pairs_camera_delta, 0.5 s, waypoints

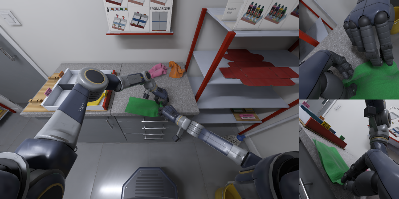R 63 91 710, -45 10 88, -57 -80 -20, 0, tips 12 37 126, 22 44 123, 6 48 124, -10 43 56, -22 41 51. L 77 27 765, 0 61 79, -99 -10 8, 15, tips 15 -33 122, 23 -63 124, 6 -64 124, -10 -40 64, -21 -39 58. Base. Head 0 52. Camera 635, 0 -61 -79

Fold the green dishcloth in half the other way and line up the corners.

R: position x=+0 y=+0 z=+0 thumb thumb_x=+8 thumb_y=+43 thumb_z=-23 index index_x=-5 index_y=-14 index_z=-8 middle middle_x=-1 middle_y=-16 middle_z=-10 ring ring_x=+0 ring_y=+0 ring_z=+0 little little_x=+0 little_y=+0 little_z=+0 | L: position x=+1 y=+3 z=+2 rotation rx=-0.1 ry=+0.2 rz=+0.0 grip=-15 thumb thumb_x=+1 thumb_y=-12 thumb_z=-3 index index_x=+0 index_y=+8 index_z=-1 middle middle_x=-1 middle_y=+7 middle_z=-2 ring ring_x=+0 ring_y=+0 ring_z=-6 little little_x=+1 little_y=-1 little_z=-4 | base forward=+0 left=+0 turn_left=+0.0
